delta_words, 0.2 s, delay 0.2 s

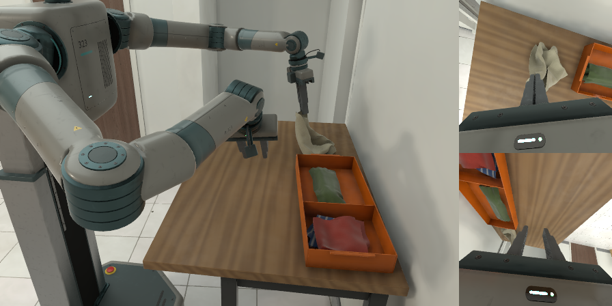R 66 427 848, 15 77 62, -99 8 14, 40. L 286 473 1302, 20 98 -2, 27 -7 -96, 2. Base. Camera 625, 0 45 89, 100 1 0

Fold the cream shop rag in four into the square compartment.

R right 0 L left 35 up 64 near 16 tipnear 3 ccw 9 tipright 2 close 2 B500500500
